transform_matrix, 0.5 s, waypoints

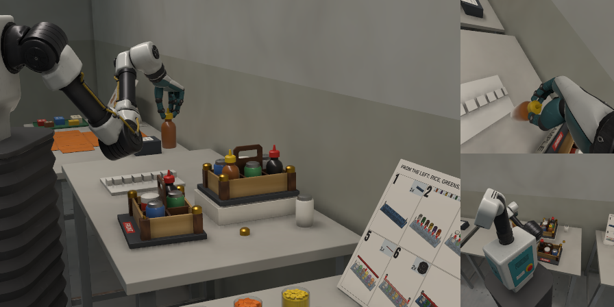R 489 -380 1103, 0 0 -100, 87 -50 0, 23, tips 15 25 124, 24 62 126, 6 64 125, -9 40 60, -20 37 58. Base. Camera -1479 -822 1431, 97 12 -23, 12 -99 -2
matrix: 0.497 0.868 0.001 0.489 0.868 -0.497 0.000 -0.380 0.001 0.000 -1.000 1.103; gripper: 0.023; thumb: 0.015 0.025 0.124; index: 0.024 0.062 0.126; middle: 0.006 0.064 0.125; ring: -0.009 0.040 0.060; little: -0.020 0.037 0.058
base: 0.000 0.000 0.000

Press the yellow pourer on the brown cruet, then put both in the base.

matrix: 0.497 0.868 0.000 0.489 0.868 -0.497 0.000 -0.379 0.000 0.001 -1.000 1.104; gripper: 0.008; thumb: 0.016 0.040 0.120; index: 0.023 0.056 0.123; middle: 0.005 0.057 0.122; ring: -0.010 0.040 0.059; little: -0.019 0.038 0.057
base: -0.018 -0.007 0.000
